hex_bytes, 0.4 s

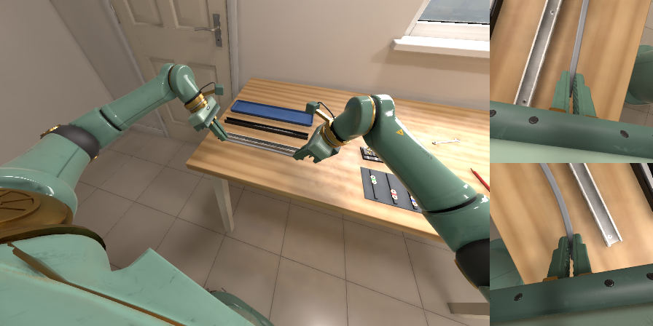R 168 371 352, -37 88 31, 55 -7 83, 6. L -75 369 438, 52 85 -12, -24 1 -97, 7. Camera 1226, 0 76 65, 100 0 0

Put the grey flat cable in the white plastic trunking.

8E29D288082A71754DFFF7BA5E27BC7947918CCFFF
